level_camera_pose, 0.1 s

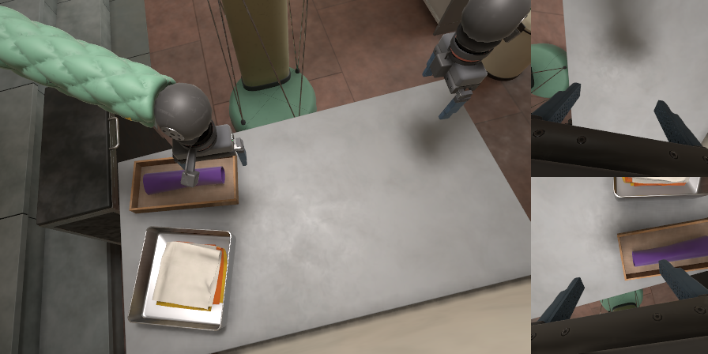R -169 586 255, 0 100 0, -99 0 -13, 110. L 333 590 413, 0 100 0, 11 0 -99, 108. Base. Camera 830, -9 93 35, 99 10 0
R458647314500600500401500487110 L583647353500600500511500401108 B500500500

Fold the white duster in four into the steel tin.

R459647315500600500401500486110 L583647354500600500511500401108
